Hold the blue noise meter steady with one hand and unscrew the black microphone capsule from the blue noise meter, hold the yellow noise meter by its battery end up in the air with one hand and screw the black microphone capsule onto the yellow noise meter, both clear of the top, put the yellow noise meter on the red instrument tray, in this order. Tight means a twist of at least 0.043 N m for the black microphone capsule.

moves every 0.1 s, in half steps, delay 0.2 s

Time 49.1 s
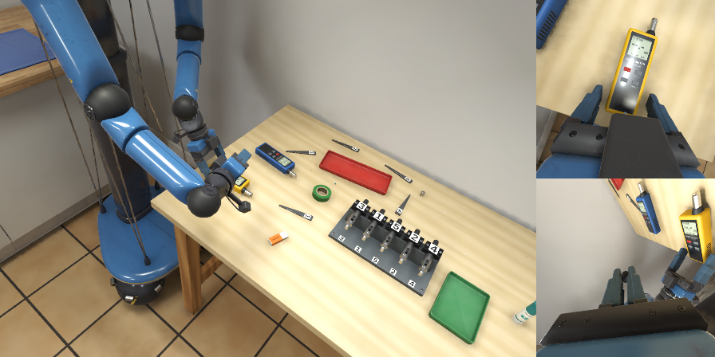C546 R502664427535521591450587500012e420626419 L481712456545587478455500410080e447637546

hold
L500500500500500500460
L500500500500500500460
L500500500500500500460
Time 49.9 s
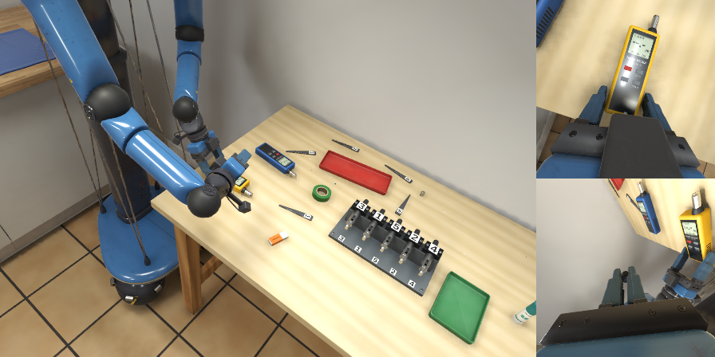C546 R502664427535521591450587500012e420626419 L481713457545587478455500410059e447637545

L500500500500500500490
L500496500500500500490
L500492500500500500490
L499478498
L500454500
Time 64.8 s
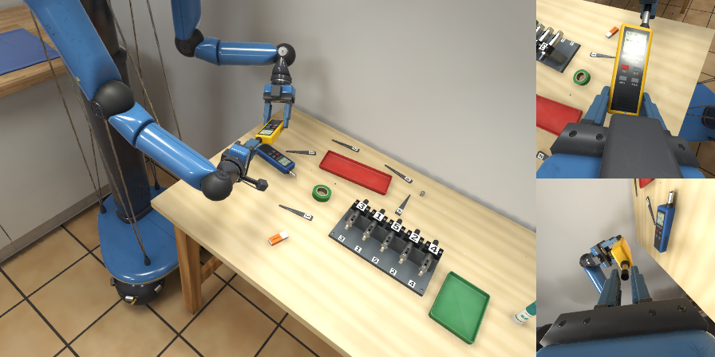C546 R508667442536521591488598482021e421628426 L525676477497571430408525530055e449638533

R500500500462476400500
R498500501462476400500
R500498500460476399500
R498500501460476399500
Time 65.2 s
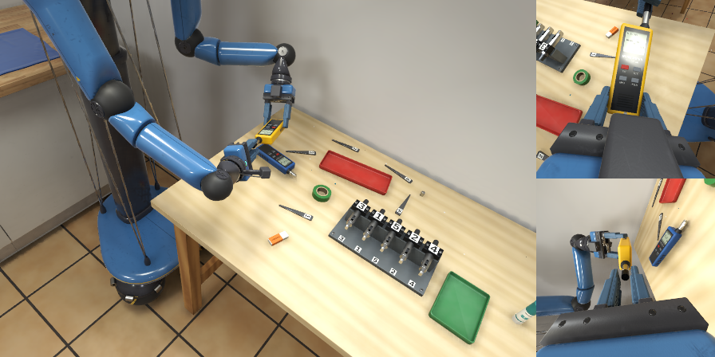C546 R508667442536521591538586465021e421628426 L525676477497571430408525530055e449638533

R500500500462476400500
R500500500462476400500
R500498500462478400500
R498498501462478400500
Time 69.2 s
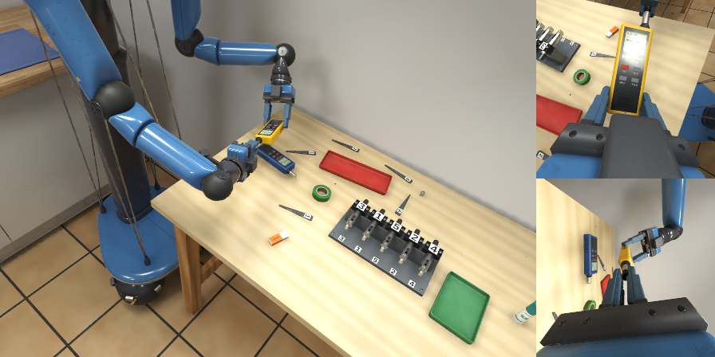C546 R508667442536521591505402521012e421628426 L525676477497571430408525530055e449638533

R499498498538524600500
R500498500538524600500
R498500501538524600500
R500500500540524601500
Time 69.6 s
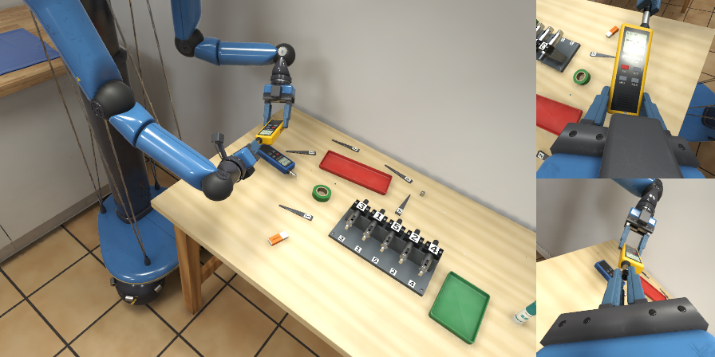C546 R508667442536521591573432487012e421628425 L525676477497572430408525530055e449638533

R500500500540524601500
R499498498538524600500
R497500499538524600500
R500500500538524600500
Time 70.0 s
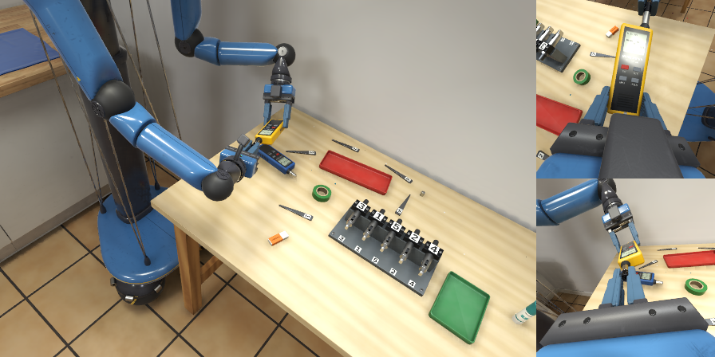C546 R508667442536521591592508462012e421628425 L525676477497572430408525530055e449638533

R500500500538524600500
R500498500538524600500
R499500498538524600500
R499500498536522592510
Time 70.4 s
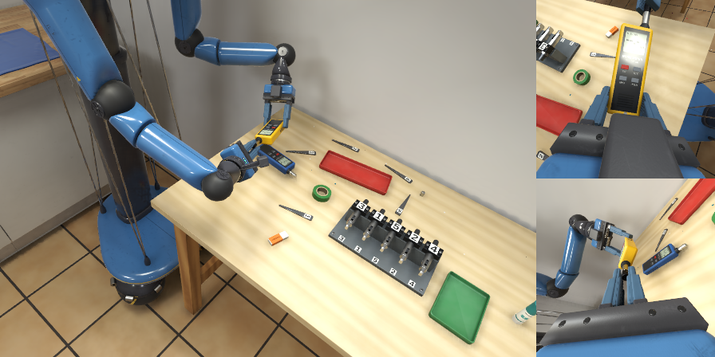C546 R508667442536521591551577462012e421628425 L525676477497572430408526530055e449638533

R500500500522514558509
R500498500507506522500
hold
R498500501500500500500
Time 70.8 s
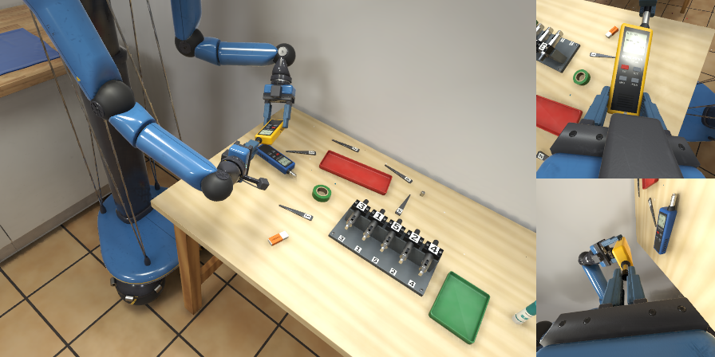C546 R508667442536521591490598481012e421628425 L525676477497571430408525530055e449638533

hold
hold
hold
hold
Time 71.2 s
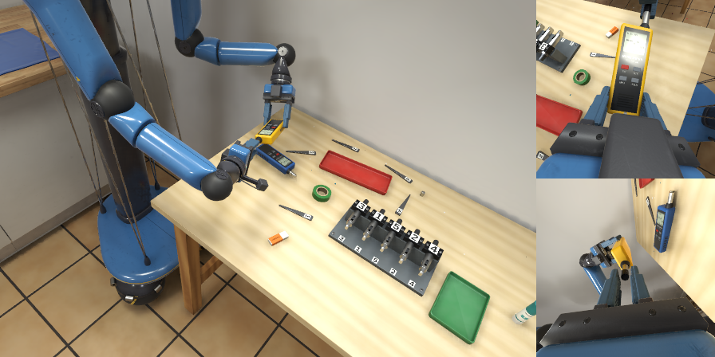C546 R508667442536521591488598482021e421628426 L525676477497571430408525530055e449638533

R499498498484490458500
R499498498467480416500
R500500500462476400500
R498500501462476400500
R498500501460476399500
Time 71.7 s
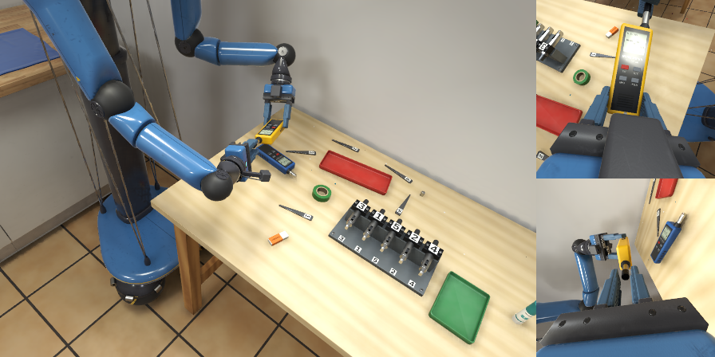C546 R508667442536521591520593470021e421628426 L525676477497571430408525530055e449638533

R498500501460476399500
R500498500462476400500
R500498500462478400500
R500500500463478399500
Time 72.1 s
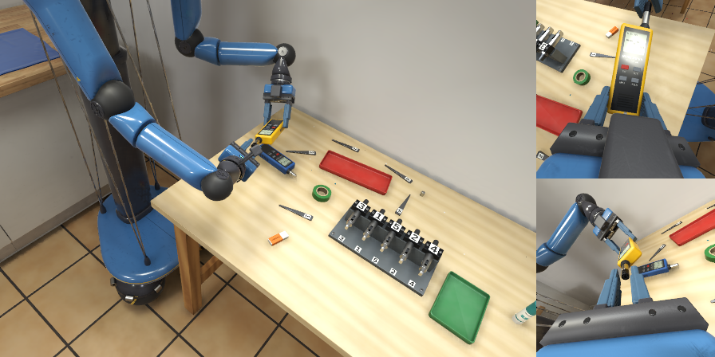C546 R508667442536522591585531459021e421628426 L525676477497571430408525530055e449638533

R498500501460476399500
R500498500460476399500
R500500500462476400500
R500500500462476400500
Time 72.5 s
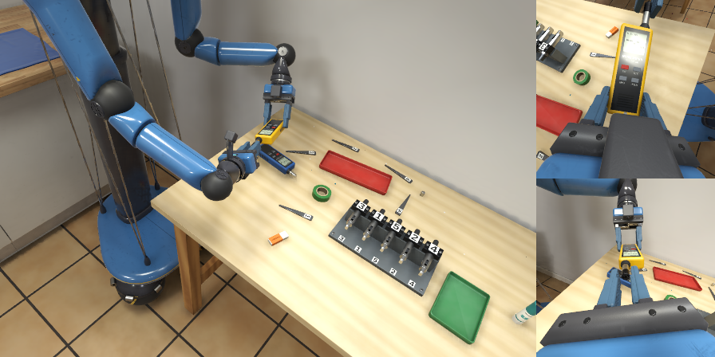C546 R508667442536521591585452477021e421628426 L525676477497571430408525530055e449638533

R498500501460476399500
R498498501460476399500
R500498500462478400500
R500500500462478400500
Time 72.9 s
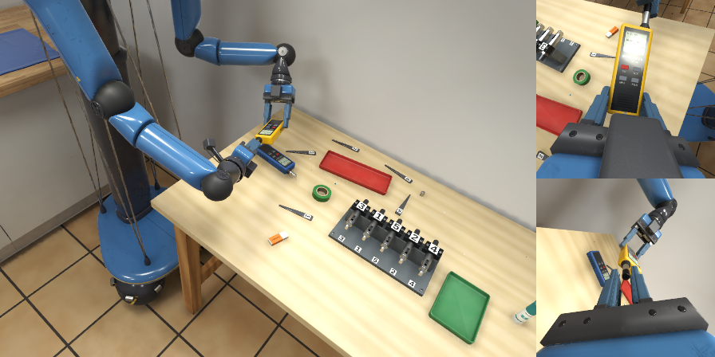C546 R508667442536521591528405511021e421628425 L525676477497571430408525530055e449638533

R500500500460476399500
R500500500460476399500
R500500500460476399500
R498500501462476400500
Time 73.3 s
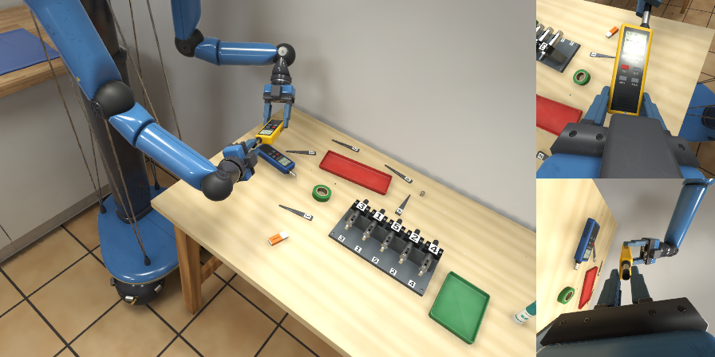C546 R508667442536521591453420537021e421628426 L525676477497571430408525530055e449638533

R498498501462476400500
R498498501460478399500
R500500500460478399500
R499500498462476400500
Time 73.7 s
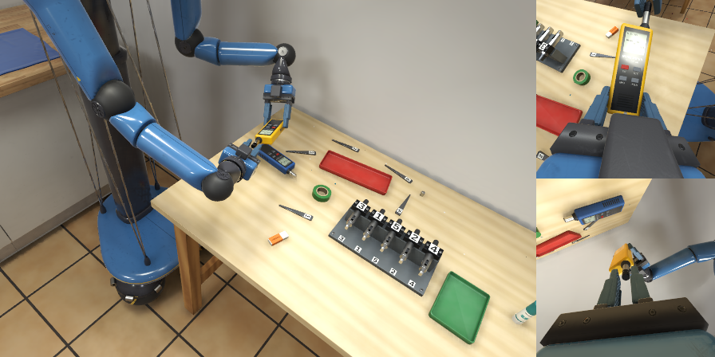C546 R508667442536521591409488539021e421628425 L525676477497571430408525530055e449638533

R499498498462476400486
R500500500462478400500
R498500501464480408500
R498498501478486442500
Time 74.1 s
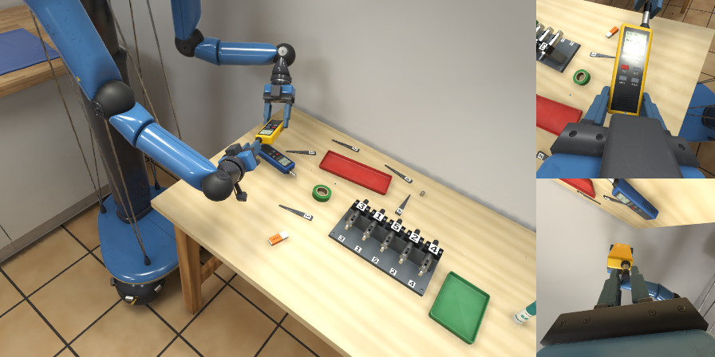C546 R508667442536521591424564515021e421628425 L525676477497571430408525530055e449638533

R500498500494496485500
R500500500515508536500
R498500501531518581500
R500500500537524598500
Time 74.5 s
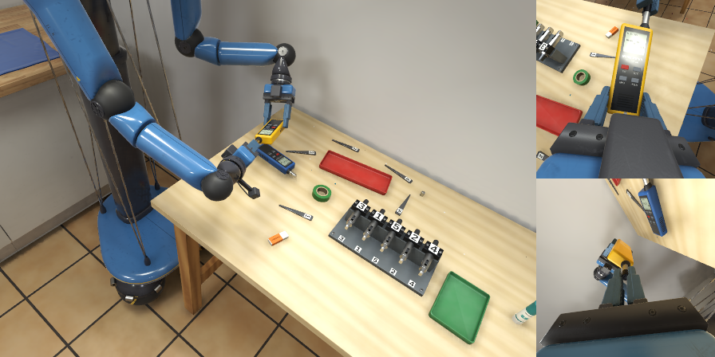C546 R508667442536521591446584502012e421628425 L525676477497571430408525530055e449638533

R500500500538524600500
R498498501540524601500
R500498500540524601500
R500500500538524600500
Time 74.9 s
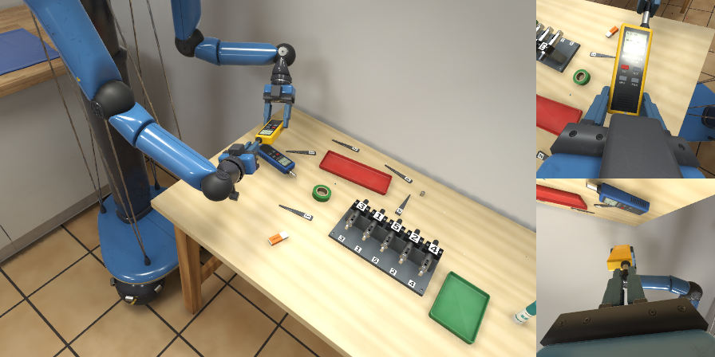C546 R508667442536521591408523531012e421628426 L526676477497571430408525530055e449638533

R500498500538522600500
R500498500540524601500
R500500500540524601500
R498500501538524600500
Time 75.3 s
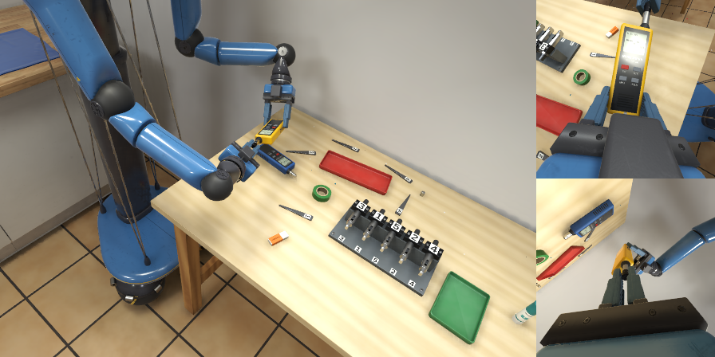C546 R508667442536521591427445542012e421628425 L525676477497571430408525530055e449638533

R500498500538524600500
R500500500540524601500
R500500500538524600500
R500500500538524600500
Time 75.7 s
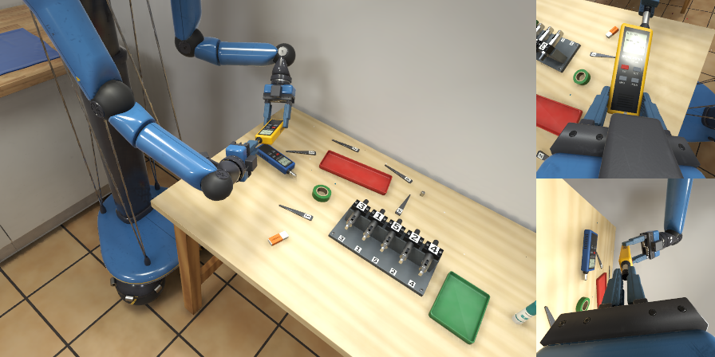C546 R508667442536521591495403525012e421628426 L525676477497571430408525530055e449638533

R500500500540524601500
R500498500538524600500
R498498501538524600500
R498500501540524601500
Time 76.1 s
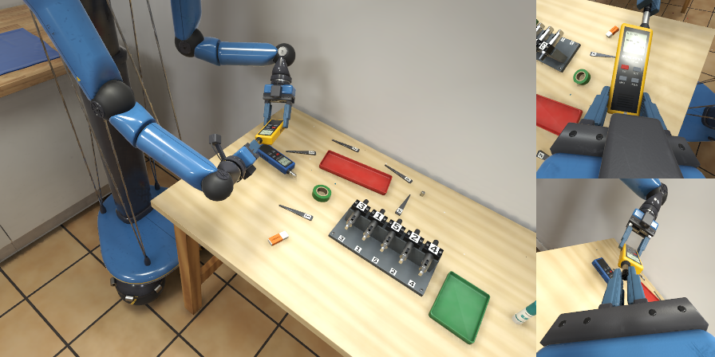C546 R508667442536521591566426491012e421628425 L526676477497572430408525530055e449638533

R500500500540524601500
R500500500538524600500
R500500500538524600500
R500500500538524600500
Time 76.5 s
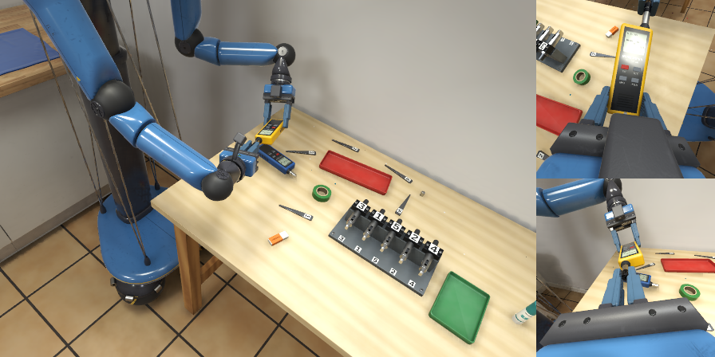C546 R508667442536521591593497464012e421628425 L525676477497572430408525530055e449638533

R500500500538524600500
R498500501540524601500
R498500501538524600500
R500500500537524598500
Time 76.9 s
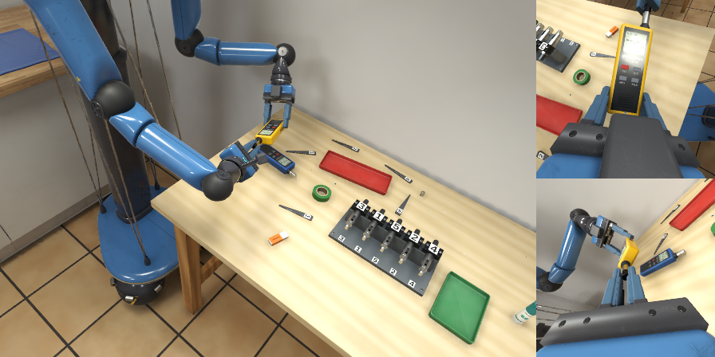C546 R508667442536521591559571460012e421628425 L525676477497572430408526530055e449638533

R500498500534522590510
R500498500522514558508
R500500500508504523500
hold
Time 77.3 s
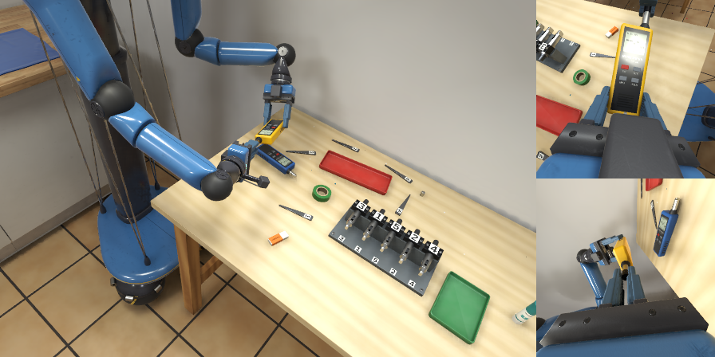C546 R508667442536521591493598480012e421628426 L525676477497571430408525530055e449638533

R500498500500500500500
R498500501
hold
hold
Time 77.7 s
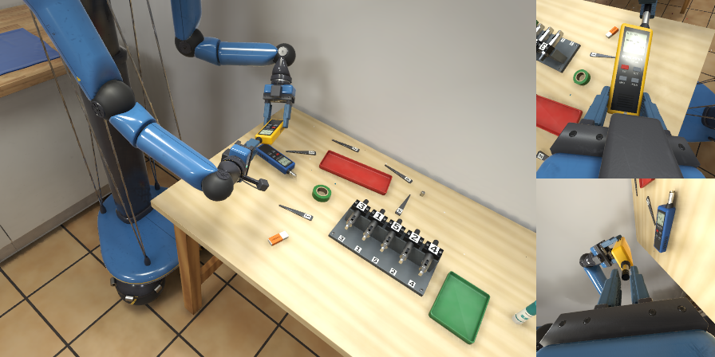C546 R508667442536521591488598482020e421628425 L525676477497571430408525530055e449638533

hold
R500498500484490458500
R500498500467480416500
R500500500462478400500
R498500501462478400500
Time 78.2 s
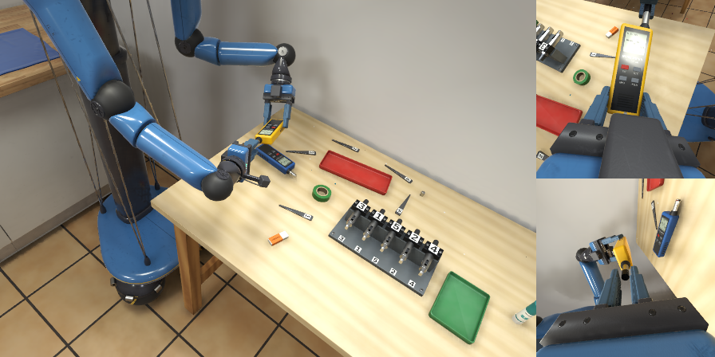C546 R508667442536521591510596473020e421628425 L525676477497571430408525530055e449638533

R497498499462476400500
R499498498460476399500
R500500500460476399500
R500500500462476400500
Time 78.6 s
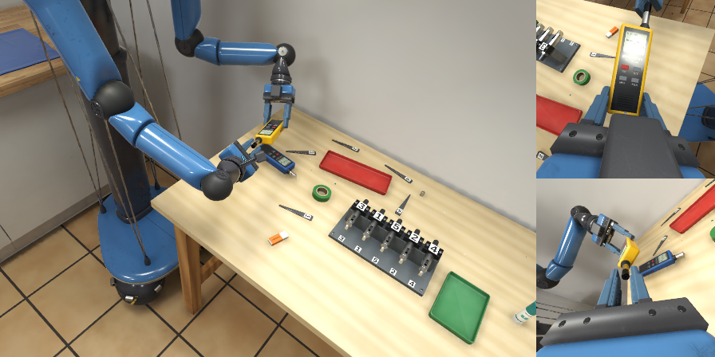C546 R508667442536521591576550458020e421628426 L525676477497571430408525530055e449638533

R500498500462476400500
R500498500460476399500
R498500501460476399500
R498500501462476400500
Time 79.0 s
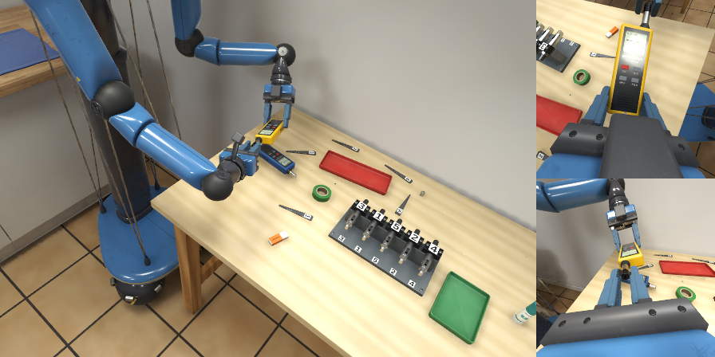C546 R508667442536522591591472471020e421628425 L525676477497571430408525530055e449638533

R498500501463476399500
R500498500462476398500
R500498500460478399500
R500500500462478400500
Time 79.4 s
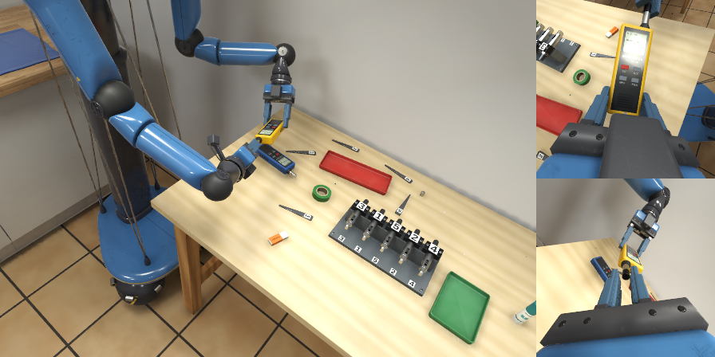C546 R508667442536521591546411502020e421628425 L525676477497571430408525530055e449638533

R500500500462476400500
R500498500460476399487
R498500501460478402500
R498500501464480411500
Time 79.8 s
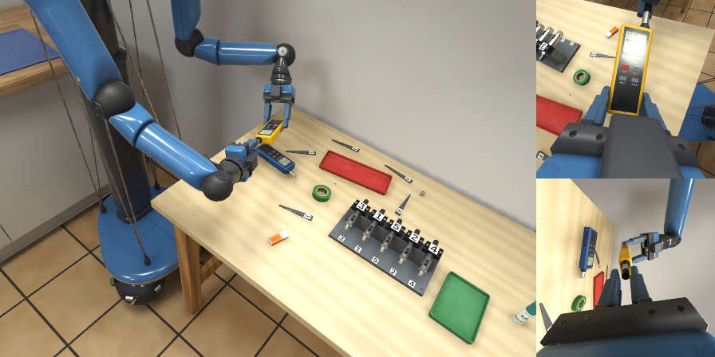C546 R508667442536521591471410532020e421628425 L525676477497571430408525530055e449638533

R500500500478486442500
R500500500494496485500
R500500500513508537500
R498500501531518581500
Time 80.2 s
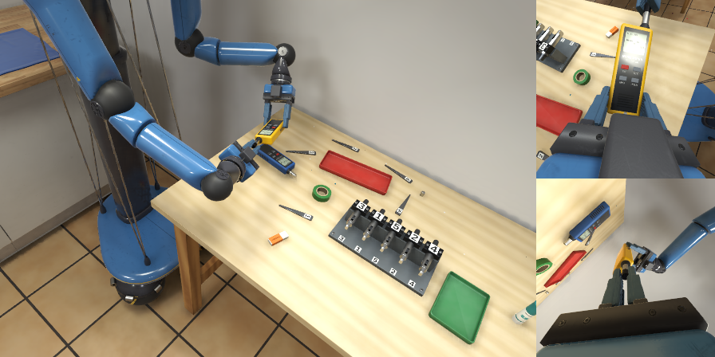C546 R508667442536521591427446542012e421628426 L525676477497571430408526530055e449638533

R498498501537522598500
R498498501538524600500
R500500500538524600500
R500500500538524600500
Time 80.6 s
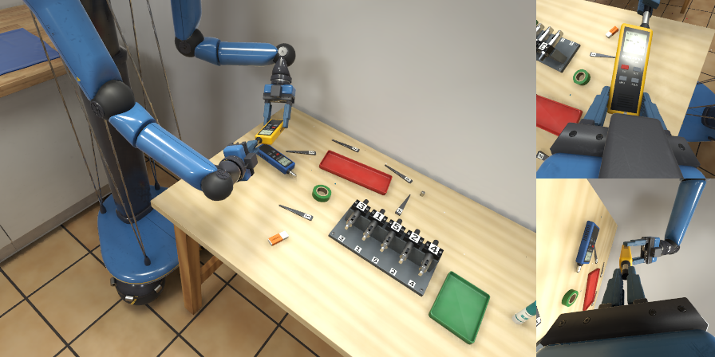C546 R508667442536522591476408531012e421628426 L525676477497571430408525530055e449638533

R500498500540524601500
R500500500540524601500
R500500500538524600500
R500498500538524600500
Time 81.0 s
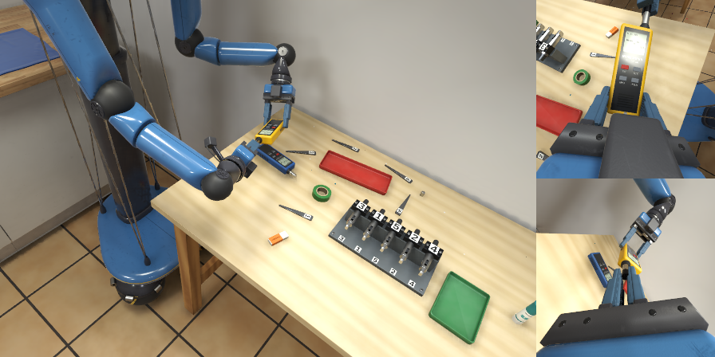C546 R508667442536522591551414500012e421628426 L525676477497571430408525530055e449638533

R498498501538524600500
R498500501538524600500
R500500500540524601500
R500500500540524601500
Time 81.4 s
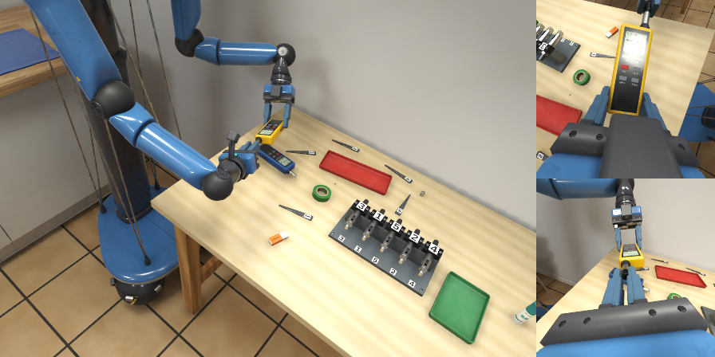C546 R508667442536522591592476469012e421628426 L525676477497571430408525530055e449638533

R500498500538524600500
R498500501537522593500
R498500501523514559500
R500500500507506522500
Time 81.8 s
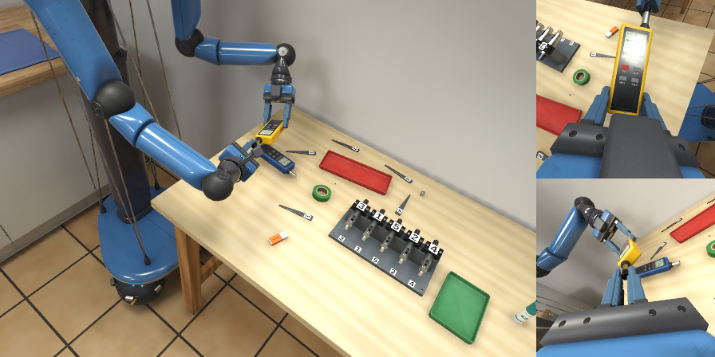C546 R508667442536521591573554458012e421628425 L525676477497571430408525530055e449638533

hold
hold
R500498500514508534500
R500498500525514563500
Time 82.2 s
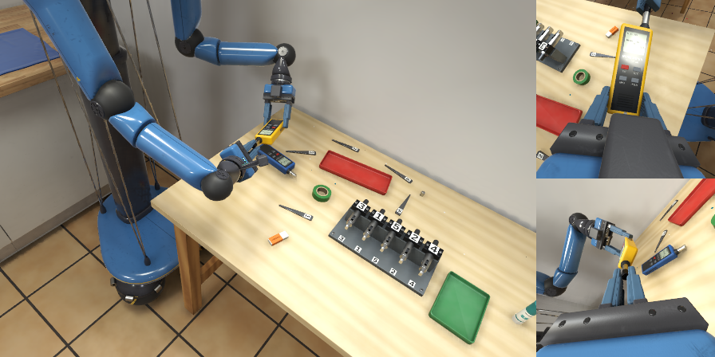C546 R508667442536521591561568460012e421628426 L525676477497571430408525530055e449638533

R500500500519510545500
R498500501506504515500
hold
hold
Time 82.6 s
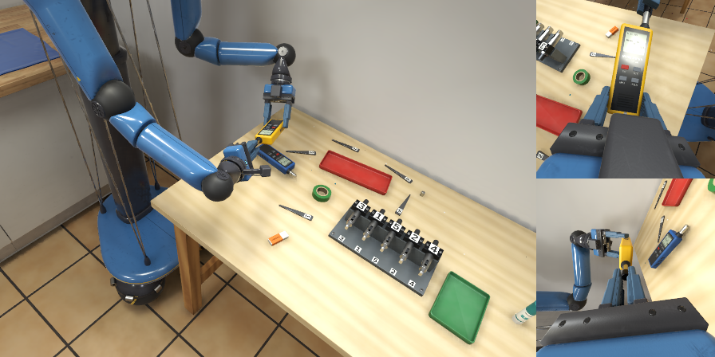C546 R508667442536521591534588466012e421628425 L525676477497572430408525530055e449638533

R500500500500500500512
hold
hold
hold
hold
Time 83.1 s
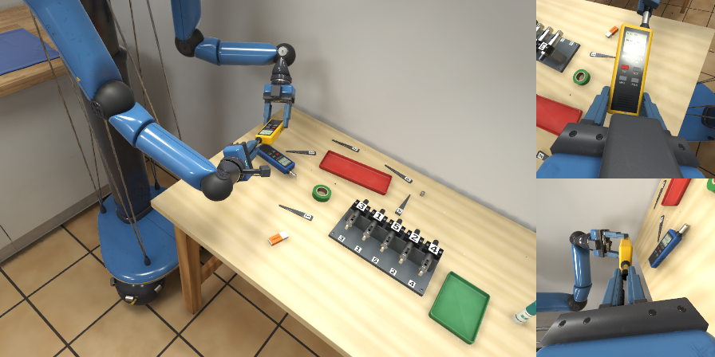C546 R508667442536521591534588466012e421628425 L525676477497572430408525530055e449638533

hold
R499498498500500500506
R494496492
R491494480
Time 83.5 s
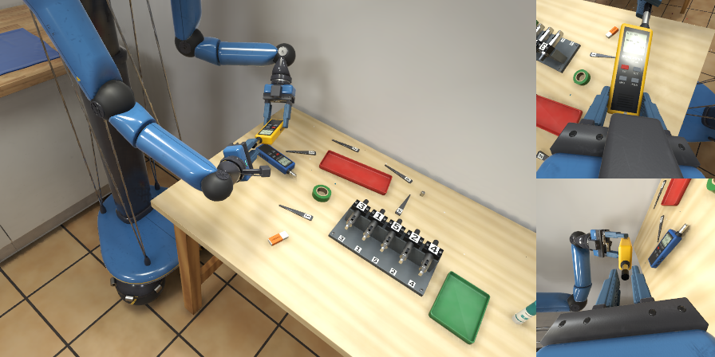C546 R508667442536521591534588466029e421628425 L525676477497571430408526530055e449638533

R484490458 L504500499501496502500
R477486441 L516502499503488505500
R479486447 L539510500509474513500
R484490462 L562516502513458520500
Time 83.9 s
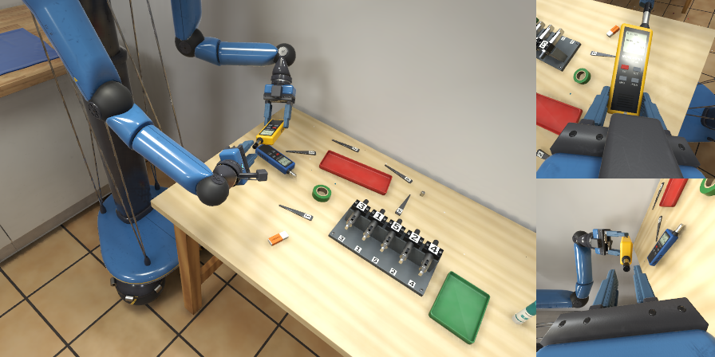C546 R505666435536521591534588466030e420628424 L526676477498572431407524528055e449638533

R494494480 L582522503516444523500
L593524505517438522500
R501500502 L598524506516434520500
L600524505514432517500
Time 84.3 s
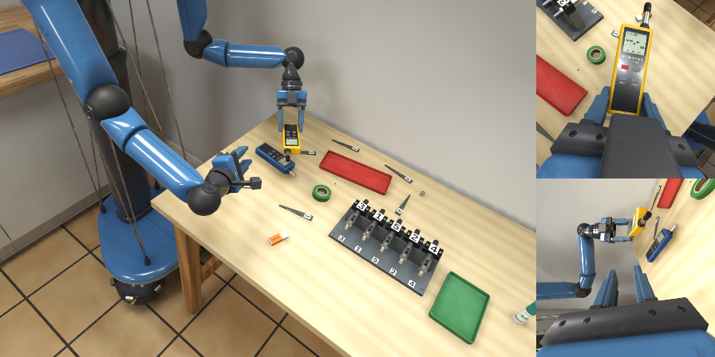C546 R503664428536521591534588466030e420627420 L541681477509580440400508496055e456638531

L602524504511432512500
L604524504507430507500
L604524504504432502500
L601524507502436499500
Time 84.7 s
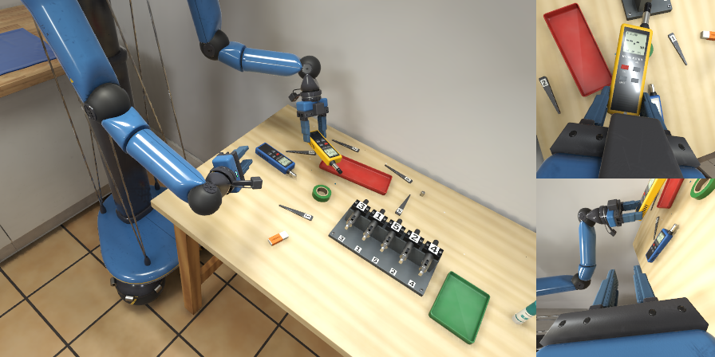C546 R503664428536521591534588466030e420627420 L563687478526587458415499447055e470635526

L588524505498446497500
L570524503497458495500
L543518502498474497500
L518510502499488498500
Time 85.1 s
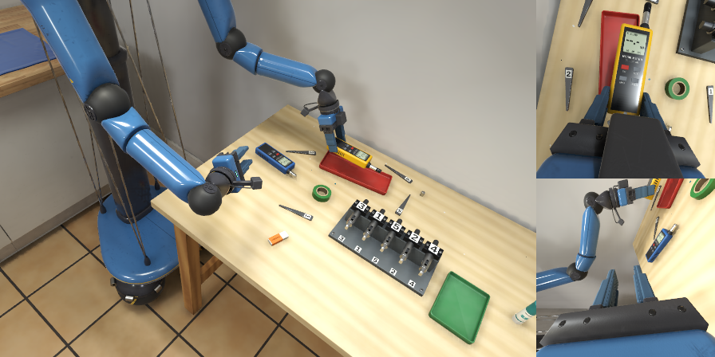C546 R503664428536521591534588466030e420627420 L584693479541587473446499416055e484630521

hold
hold
L497498499501500497500
hold
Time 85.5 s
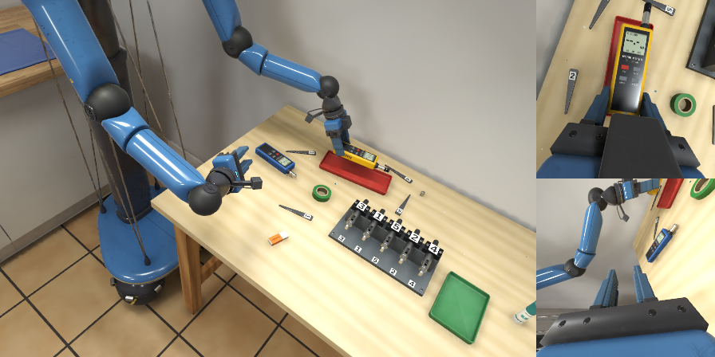C546 R503664428536521591534588466030e420627420 L588695479544587477454499411055e489627519

hold
L501506502
L501518502
L502536499
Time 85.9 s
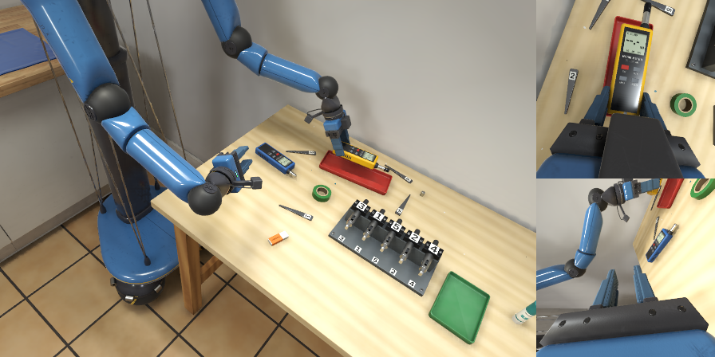C546 R503664428536521591534588466030e420627420 L588695479545587477454500411055e488628519

L503548498
L502546499
L500536500
L500528500
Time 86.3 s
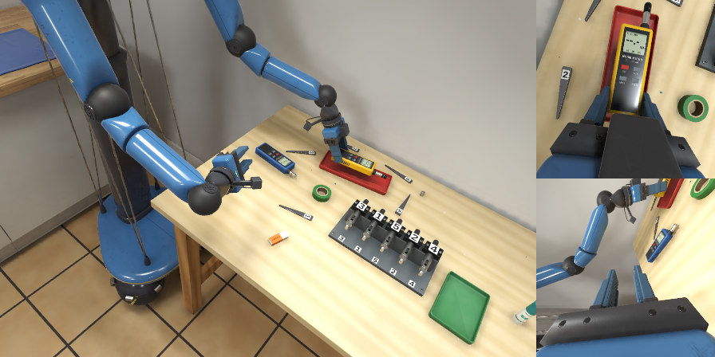C546 R503664428536521591534588466030e420627420 L589704479544587477454500411055e491626517

L498522501
L498514501
L498508501
hold
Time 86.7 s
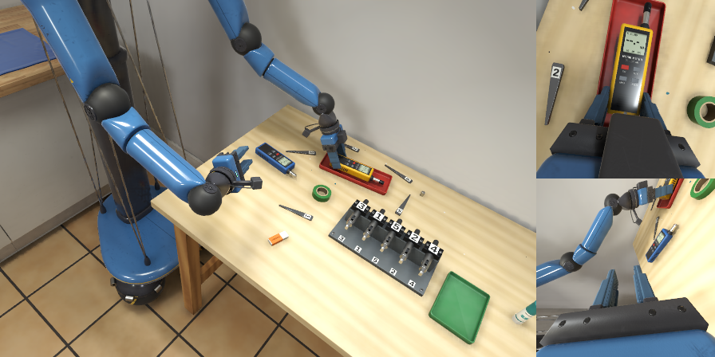C546 R503664428536521591534588466030e420627420 L589711479544587477454500411055e495623516

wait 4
L500496500
hold
hold
hold
